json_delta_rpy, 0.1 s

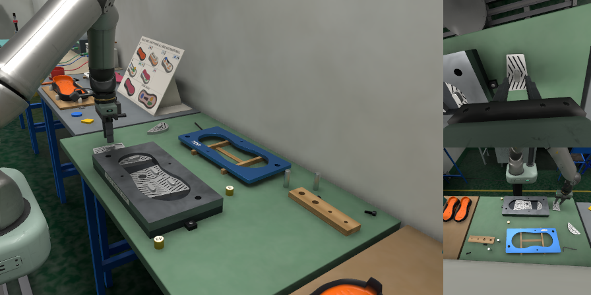R 423 374 55, 0 0 -100, 14 99 0, 34. Base. Camera 50 -723 538, 55 72 -42, 80 -59 4

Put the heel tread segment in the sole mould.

{"arm": {"position": {"x": 0.7, "y": -0.3, "z": -7.2}}}
